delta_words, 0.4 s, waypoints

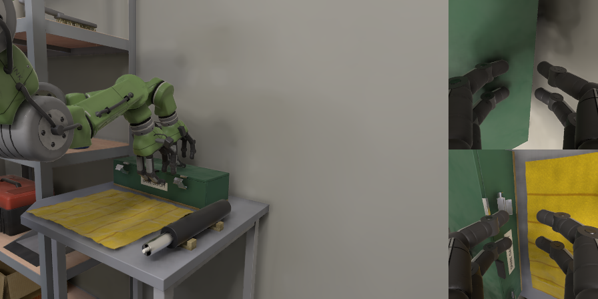R -166 218 834, 26 88 39, -49 47 -73, 31, tips 19 -23 147, 18 23 147, -18 23 147, -18 -23 147. L -133 209 1022, 26 88 39, 49 -47 74, 32, tips 18 23 146, 18 -25 147, -18 -25 147, -18 23 146. Base. Camera 332, 1 16 99, 100 -5 0

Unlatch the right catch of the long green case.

R left 5 up 12 near 17 tipnear 1 ccw 3 open 34t500481500i500519500m500519500r500480500 L left 17 up 17 near 15 tipaway 3 tipright 2 close 32t500483494i500527490m500526490r500475490 B500500500
